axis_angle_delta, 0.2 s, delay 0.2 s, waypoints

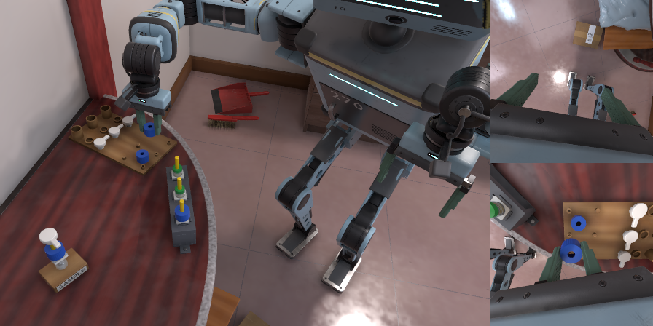R 459 -433 116, 0 0 -100, 40 -91 0, 32. L 380 206 297, 0 0 -100, 0 -100 0, 110. Base. Camera 961 229 805, -59 -40 -70, -63 77 9

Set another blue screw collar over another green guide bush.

right position: 1.8 4.5 1.2; rotation: 0.00 0.00 1.00 44.3; gripper: 2.8
left position: 0.0 0.0 0.0
base: 0.0 0.0 0.0
